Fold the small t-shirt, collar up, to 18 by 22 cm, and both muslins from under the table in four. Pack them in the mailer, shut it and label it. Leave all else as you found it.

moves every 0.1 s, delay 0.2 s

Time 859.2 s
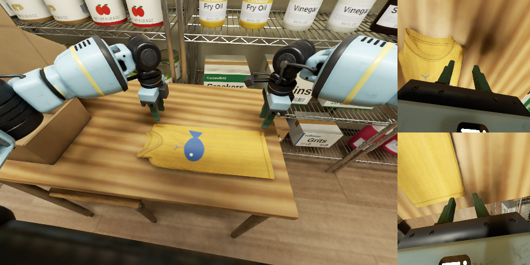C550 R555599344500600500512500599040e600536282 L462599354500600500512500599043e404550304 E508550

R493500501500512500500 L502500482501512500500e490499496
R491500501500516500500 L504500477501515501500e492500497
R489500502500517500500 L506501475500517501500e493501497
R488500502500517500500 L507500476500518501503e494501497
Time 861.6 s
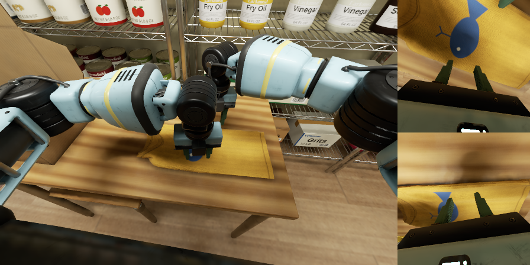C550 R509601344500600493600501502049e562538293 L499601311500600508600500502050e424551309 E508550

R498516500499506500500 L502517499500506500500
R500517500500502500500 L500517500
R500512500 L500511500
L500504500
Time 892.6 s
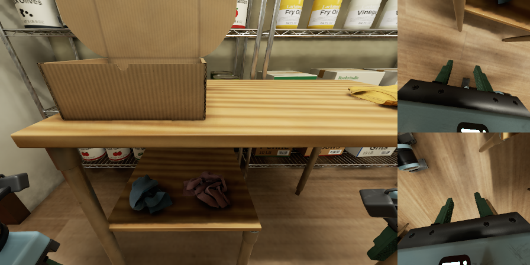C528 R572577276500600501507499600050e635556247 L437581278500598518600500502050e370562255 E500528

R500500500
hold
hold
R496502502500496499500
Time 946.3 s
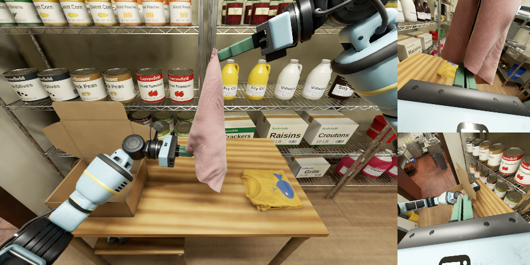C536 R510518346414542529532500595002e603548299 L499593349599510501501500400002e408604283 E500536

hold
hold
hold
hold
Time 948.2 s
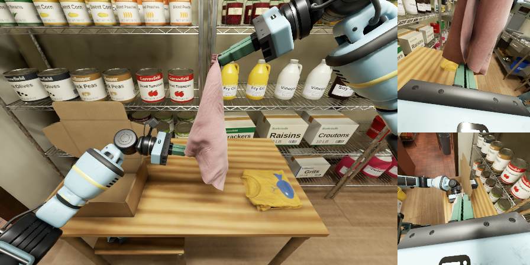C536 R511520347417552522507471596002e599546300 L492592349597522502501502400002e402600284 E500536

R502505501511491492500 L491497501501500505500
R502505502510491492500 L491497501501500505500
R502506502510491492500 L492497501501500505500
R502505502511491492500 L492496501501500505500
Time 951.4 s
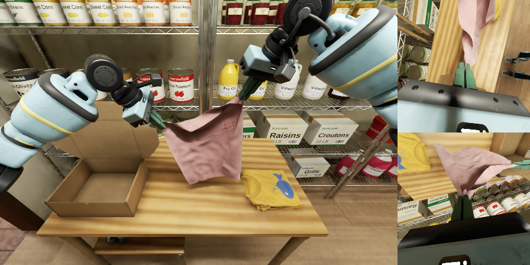C536 R531548357471589535405479475002e599540300 L468570357541586531501533406002e394559297 E500536

R508515504505488490500 L498489504503497508500
R508515504505488491500 L498489504504497508500
R508516504506488491500 L498489504504497508500
R508516503506489491500 L498489504504497508500
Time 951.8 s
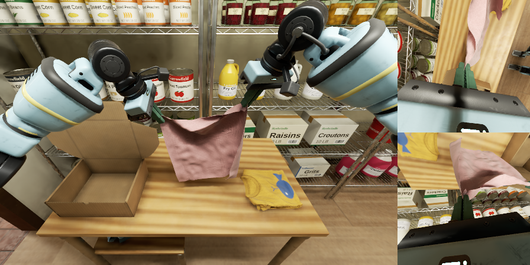C536 R534555359478590537409495458002e601543299 L468565359528589537501538408002e397553300 E500536

R507513503505491492500 L499490503503497507500e506485503
R504509502503493495500 L499493502502498505500
R502505501502496497500 L499496501501499503500
hold
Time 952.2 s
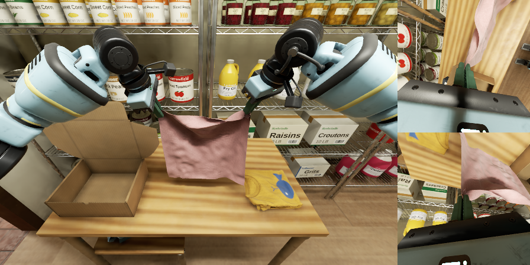C536 R537560360482589541416508446002e604545298 L467561360518589542501542409002e400548301 E500536

hold
hold
hold
hold
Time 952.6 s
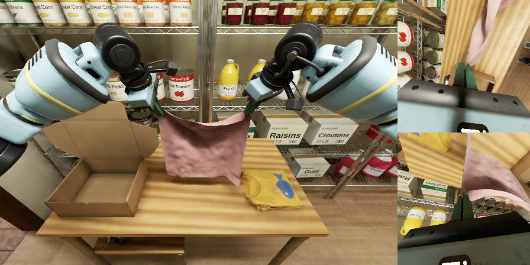C536 R537561360483589542417509445002e604545298 L467561360517589542500542409002e400547301 E500536

hold
hold
hold
hold
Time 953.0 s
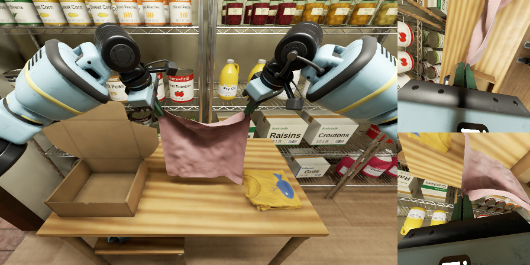C536 R537561360483589542417509445002e604545298 L467561360517589542500542409002e400547301 E500536

hold
hold
hold
R502500495 L500501495
R504502490499501499500 L500502490499500501500
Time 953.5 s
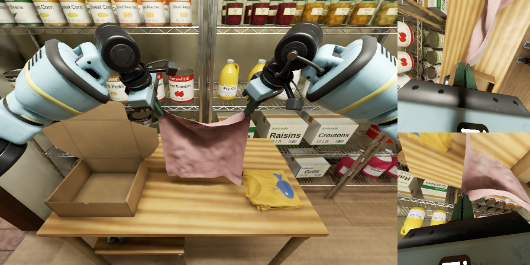C536 R537561360483589542417509445002e604545298 L467561360517589542500542409002e400547301 E500536

R506503484 L500503484
R507505480498500498500 L501504480498499502500
R508506478498501498500 L501506478
R507508479498501498500 L501508479498499502500
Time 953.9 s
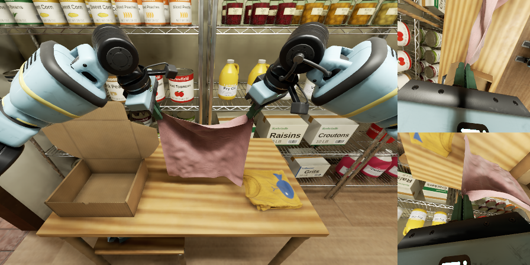C536 R540562354484590541417510446002e608546296 L467562354515590541500541409002e399548300 E500536

R506509480498501498500 L500509480498499502500
R504509480498500498500 L500509480498499502500
R504510481498500498500 L500509481e493496496
R503510481498501498500 L500510481498500502500e492491495
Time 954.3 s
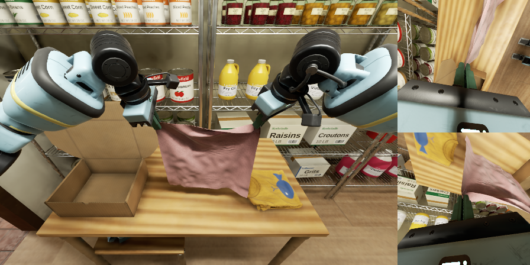C536 R542565345487591539416511447002e612547293 L468565345512591539501539408002e397550299 E500536

R501512481498501498500 L500511481498499502500e494494497
R500514481498501498500 L501514480498499502500
R500516481498501498500 L500516481
R500515482499501498500 L500516482499500502500
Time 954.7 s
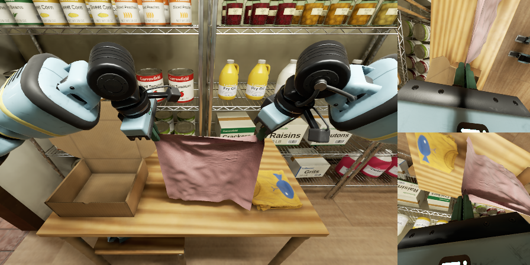C536 R543571337491593536416512447002e614549291 L468570336509593536501536407002e394548298 E500536

R500518484499500498500 L500518483498499502500
R500518487499500498500 L500518487498499502500
R500517494 L500516494500499502500
R500515501501501498500 L500515501501500502500
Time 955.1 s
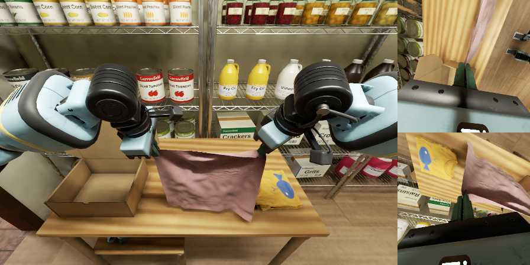C536 R543578330493593535416514448002e616552290 L468577329506594535501535406002e393551297 E500536

R500514510502501498500 L500514509503500501500
R500513517504500499500 L500513517504500501500
R500513521504500500500 L500513521504500501500
R500513522505501500500 L500513522504500500500
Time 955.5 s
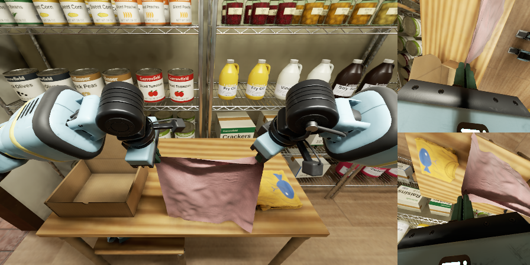C536 R543584333496592538416517449002e616555290 L468584333504592538500538408002e393554297 E500536

R500513521504500499500 L500514521504500500500
R500513519504500499500 L499514519504499500500
R500514518504500499500 L500514517504500501500
R500515517504500500500 L501514517504500501500
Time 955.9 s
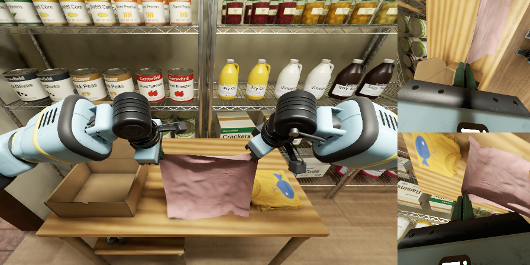C536 R543589342497590543416520450002e614558291 L468590342503590543501543410002e394557297 E500536

R500515516504501500500 L501514517504500500500
R500514516504501500500 L500515516504500500500
R500515516504500499500 L500515516504500500500
R500515516503500499500 L500515516504499500500
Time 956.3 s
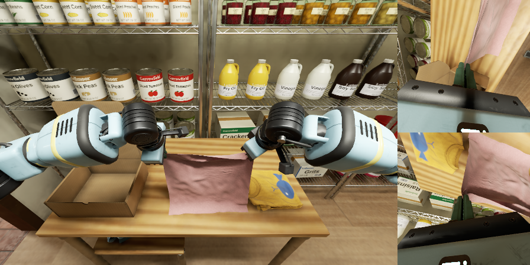C536 R543596349497588548415523452002e613561291 L468596349502588548500548412002e395561298 E500536

R500515516503500500500 L500515516504499500500
R500515516504500500500 L500515516504500501500
R500516516504500500500 L500515515503500501500
R500516515504500500500 L500516515503500500500
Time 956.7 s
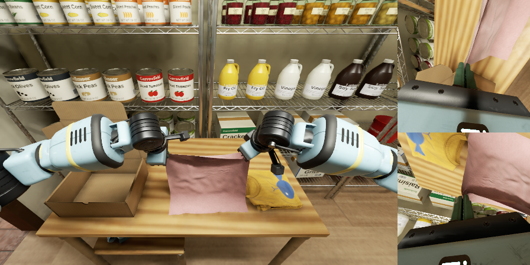C536 R543602356498585552416526453002e612564292 L468602356501585553501553415002e396564298 E500536

R500516515504500499500 L500516515504500500500
R500516515504501499500 L500516515504500500500
R500517515503501500500 L500517515504500500500
R500517515503500500500 L500517515504500500500
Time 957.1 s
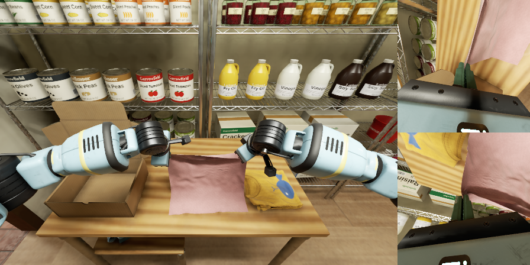C536 R543610363499582557416530455002e610568292 L468609362501583556500556417002e398568298 E500536

R500516514504500500500 L500517514504500501500
R500517513504500499500 L500517513504500501500
R500517514504500499500 L501517513503500500500
R500517514503500500500 L500517513503499500500
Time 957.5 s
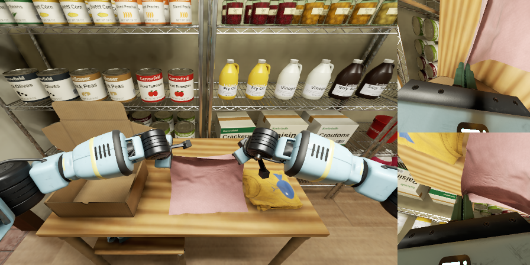C536 R543617369499579561416532457002e607572293 L468617368500579561500561421002e400572298 E500536

R500514510503500500500 L500514511503499500500
R501510507 L500510507502500500500
R500505503 L500505503
R500502501 L500501501501500500500
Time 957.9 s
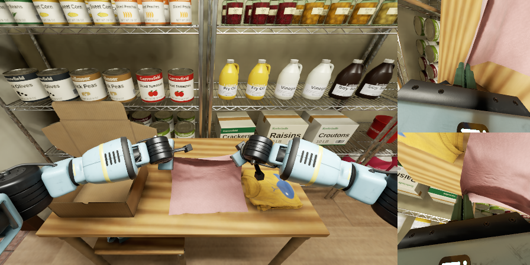C536 R543623373499577564416534458002e605575293 L468623373500577564501564423002e403575298 E500536

hold
hold
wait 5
R500502498 L500502497
R501505495500501500500 L500505494499500500500
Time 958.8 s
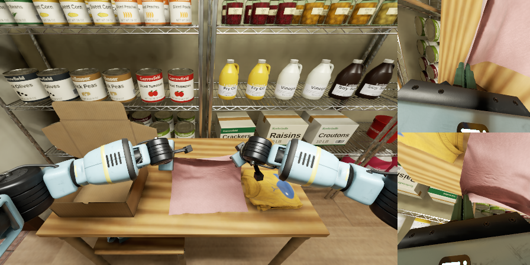C536 R543623374499577564416534458002e605575293 L468623373500577564501564423002e403576298 E500536

R502508491499501500500 L501508489
R502510489498500500500 L502510486498500500500
R501511488498500500500 L501512485498500500500
R501511488498500500500 L501512486498500500500
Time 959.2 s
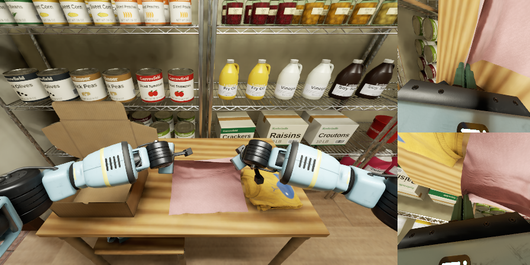C536 R543626370500578563415533458002e606576292 L468626369500578563501563422002e402577297 E500536

R501512488498500500500 L501511486498500500500
R501512488498500500500 L501511486498500500500
R502512488498500500500 L501512486498500500500
R502511487498500500500 L500512486498500500500
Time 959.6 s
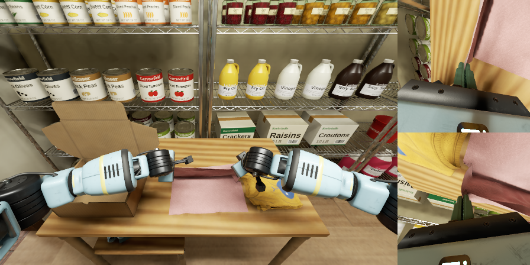C536 R544631365500579561415532457002e608578290 L468631363500580561501561420002e401580295 E500536

R501512487498500500500 L501512486498500500500
R501512488 L501512486
R501512488498500500500 L501511486498500500500
R501512488 L501512486
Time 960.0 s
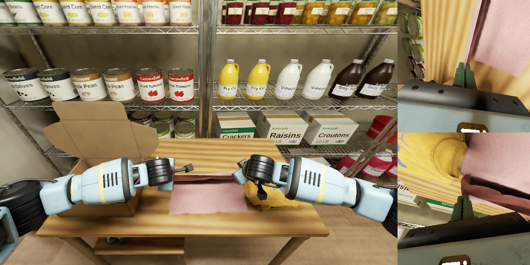C536 R544636360500581559415531457002e609580288 L469636357500581559501559419002e400583293 E500536

R501512488498500500500 L501512486498500500500
R501512487 L501512486
R501512487498500499500 L501512486498500500500
R501513487498500499500 L501513486
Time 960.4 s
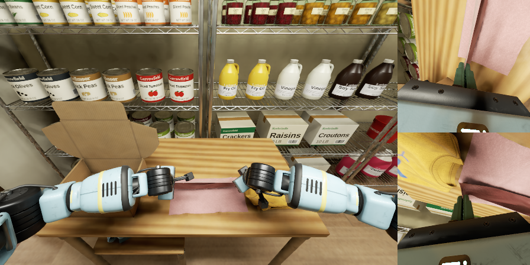C536 R545641354499582557415530456002e611582286 L469641351500583557501557417002e399586292 E500536

R501512488498500500500 L501512487498500500500
R501512488 L501512486498500500500e499503497
R501512487498500500500 L501512486498500500500
R501512487498500500500 L501512487
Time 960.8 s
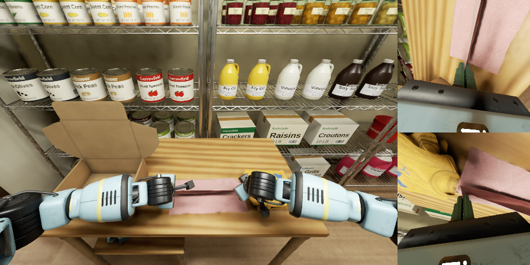C536 R545647349500584554415529455002e612584284 L470647345500584554501554416002e399588290 E500536

R501513487498500500500 L501513487498500500500
R501513488498500500500 L501513486498500500500
R501512488 L501512487498500500500
R501512487498500500500 L501512488498500500500
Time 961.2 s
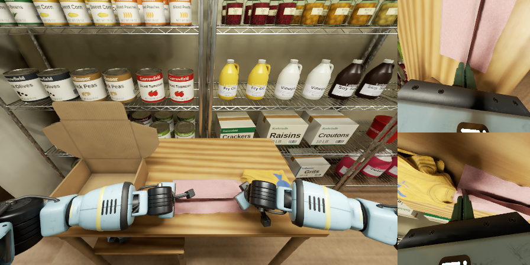C536 R545652344500585552415527454002e613586282 L470652340500585552501552415002e399591288 E500536

R501511489 L501510490
R500508493 L501508492499500500500
hold
R500501499
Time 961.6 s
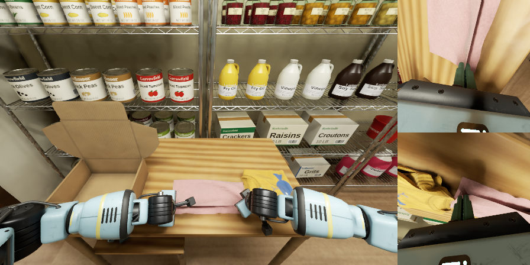C536 R546657339500586551415527454002e613588280 L471657335500587550501550413002e399593287 E500536

L500500500
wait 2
R500501498 L500500498
R500501497 L499501496
R500502497 L499502496
